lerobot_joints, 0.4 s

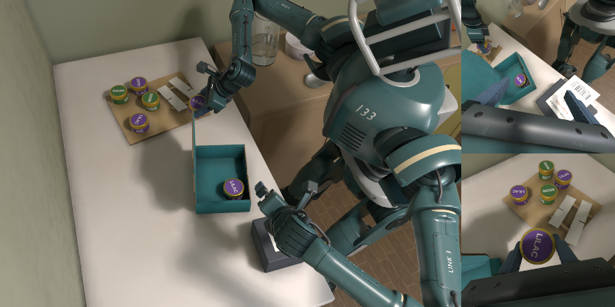R joints 101 58 -108 133 51 -91 -84, 436 -270 107, 53 -32 -79, -36 -92 14, 58. L joints 77 69 -71 122 -53 71 -100, 336 146 174, -19 -69 -70, -57 66 -49, 110. Torso joints 384. Base. Camera 589 530 961, -19 -56 -80, -96 27 4
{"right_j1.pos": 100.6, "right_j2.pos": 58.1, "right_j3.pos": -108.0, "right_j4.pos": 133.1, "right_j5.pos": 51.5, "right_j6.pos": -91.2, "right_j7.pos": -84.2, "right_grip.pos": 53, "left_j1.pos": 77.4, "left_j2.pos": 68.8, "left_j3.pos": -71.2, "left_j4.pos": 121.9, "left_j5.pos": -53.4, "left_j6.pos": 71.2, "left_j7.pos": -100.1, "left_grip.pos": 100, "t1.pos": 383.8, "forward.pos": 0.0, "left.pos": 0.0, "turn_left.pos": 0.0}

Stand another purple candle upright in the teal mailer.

{"right_j1.pos": 97.5, "right_j2.pos": 43.1, "right_j3.pos": -103.9, "right_j4.pos": 137.4, "right_j5.pos": 55.7, "right_j6.pos": -96.0, "right_j7.pos": -70.4, "right_grip.pos": 41, "left_j1.pos": 77.5, "left_j2.pos": 68.8, "left_j3.pos": -71.2, "left_j4.pos": 121.9, "left_j5.pos": -53.3, "left_j6.pos": 71.2, "left_j7.pos": -100.1, "left_grip.pos": 100, "t1.pos": 383.6, "forward.pos": 0.0, "left.pos": 0.0, "turn_left.pos": 0.0}
